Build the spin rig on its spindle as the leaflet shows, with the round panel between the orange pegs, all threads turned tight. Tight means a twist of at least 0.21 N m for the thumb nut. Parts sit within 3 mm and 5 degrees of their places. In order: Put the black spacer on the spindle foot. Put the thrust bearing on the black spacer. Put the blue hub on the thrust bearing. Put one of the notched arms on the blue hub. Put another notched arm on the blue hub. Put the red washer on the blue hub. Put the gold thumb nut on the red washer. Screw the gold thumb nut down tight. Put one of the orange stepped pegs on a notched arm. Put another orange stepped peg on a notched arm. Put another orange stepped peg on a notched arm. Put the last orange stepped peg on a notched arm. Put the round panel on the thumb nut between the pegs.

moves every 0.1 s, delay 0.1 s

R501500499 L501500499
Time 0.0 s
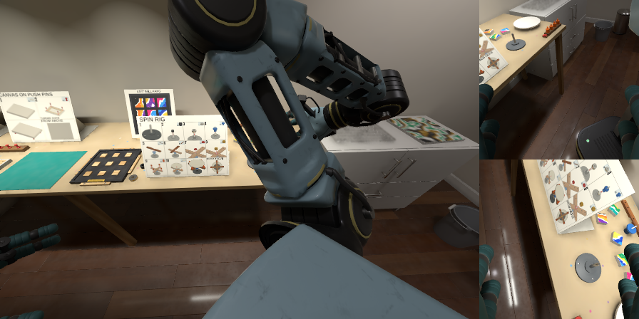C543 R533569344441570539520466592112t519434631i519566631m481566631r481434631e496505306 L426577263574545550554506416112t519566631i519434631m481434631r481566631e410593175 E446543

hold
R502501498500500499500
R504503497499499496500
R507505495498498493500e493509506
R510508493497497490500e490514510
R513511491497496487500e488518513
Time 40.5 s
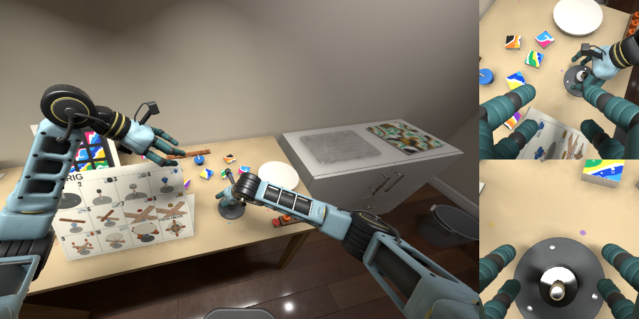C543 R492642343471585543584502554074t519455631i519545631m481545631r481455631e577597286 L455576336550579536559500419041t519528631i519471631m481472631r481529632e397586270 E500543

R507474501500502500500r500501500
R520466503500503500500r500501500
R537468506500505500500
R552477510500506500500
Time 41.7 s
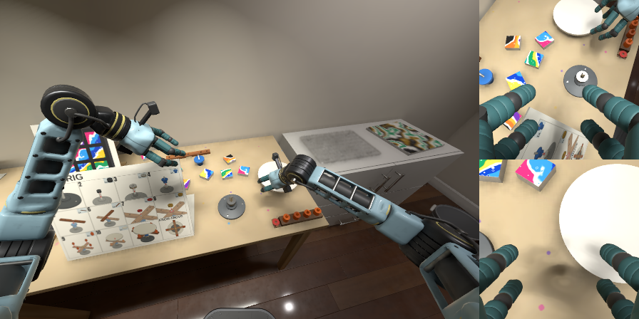C543 R540633355481586547593501536072t519456631i519544631m481544631r481456631e606588276 L455576336550579536559500419041t519528631i519471631m481472631r481529632e397586270 E500543

R564516512500508499500
R555518510500507499500
R539515507500505499500
R523509504
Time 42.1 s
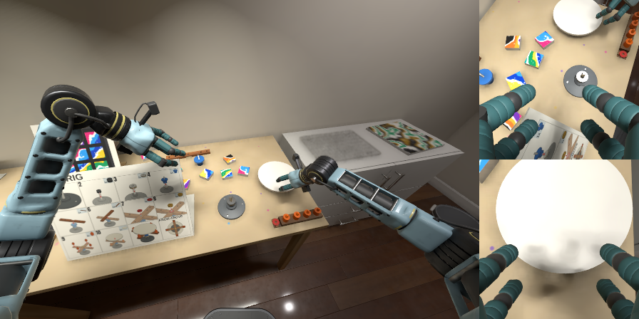C543 R557638359485586548596501529072t519456631i519544631m481544631r481456631e611586271 L455576336550579536559500419041t519528631i519471631m481472631r481529632e397586270 E500543

R510504501
hold
hold
hold
hold
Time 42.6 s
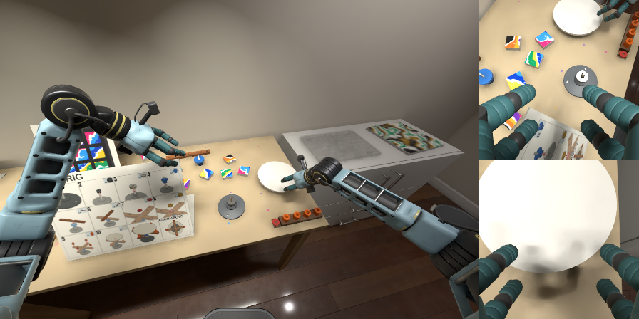C543 R561639359486587548596500527072t519456631i519544631m481544631r481456631e613586270 L455576336550579536559500419041t519528631i519471631m481472631r481529632e397586270 E500543

hold
R499499499
hold
R499499499
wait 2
R500497499 L500497498
R500491499e499493501 L500491498e501492501
R500482499e499484501 L500482498e501483501
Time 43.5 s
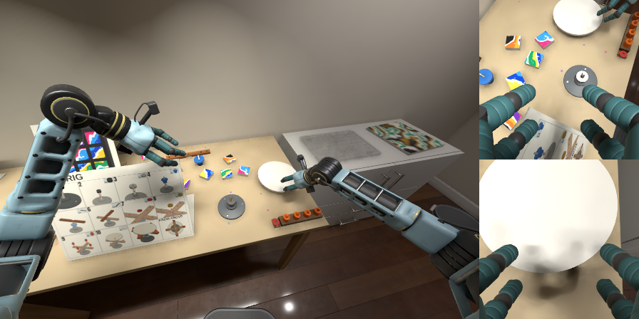C543 R561639359486587548596500527072t519456631i519544631m481544631r481456631e613586270 L455576336550579536559500419041t519528631i519471631m481472631r481529632e397586270 E500543

R500472499e499476501 L500472499e501474502
R500466498e499472501 L500466499e501469504
R500467498e499472501 L500467499e501470503
R500470499e499472501 L500470499e501471502
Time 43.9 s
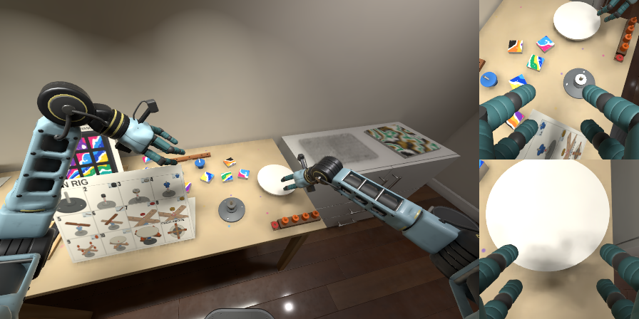C543 R561638359486587548596500527072t519456631i519544631m481544631r481456631e613586270 L455574336550579536559500419041t519528631i519471631m481472631r481529632e397585271 E500543

R499474499e498473501 L500474499e501474500
R499480499e498476501 L500480499e500477497
hold
hold
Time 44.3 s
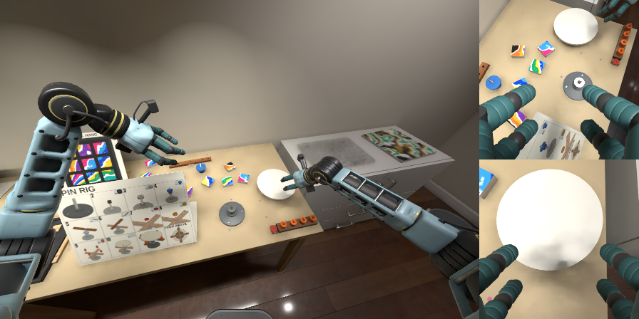C543 R560639359486587548596500527072t519456631i519544631m481544631r481456631e612587270 L455576336550579536559500419041t519528631i519471631m481472631r481529632e397586270 E500543

hold
hold
hold
B502503501
L500499498 B505510503
